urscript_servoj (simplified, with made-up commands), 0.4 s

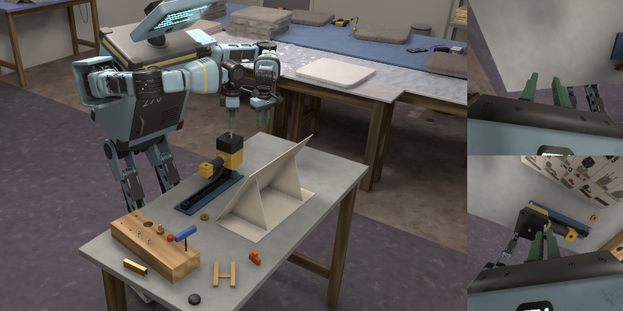R joints 126 4 -94 83 -75 89 -149, 464 50 265, 0 1 -100, 73 -68 -1, 9. L joints 96 76 -80 130 84 -88 45, 361 339 145, 1 0 -100, -16 -99 0, 29. Torso joints 452. Base. Camera 1638 -1111 1042, -62 62 -48, 70 71 2
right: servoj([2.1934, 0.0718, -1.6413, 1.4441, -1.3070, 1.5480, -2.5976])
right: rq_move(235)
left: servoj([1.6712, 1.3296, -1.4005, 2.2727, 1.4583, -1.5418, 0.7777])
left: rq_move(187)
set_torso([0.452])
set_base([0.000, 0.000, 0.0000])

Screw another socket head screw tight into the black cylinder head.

right: servoj([2.1823, 0.0713, -1.6481, 1.4481, -1.3185, 1.5353, -2.5931])
right: rq_move(241)
set_base([0.000, 0.000, 0.0001])
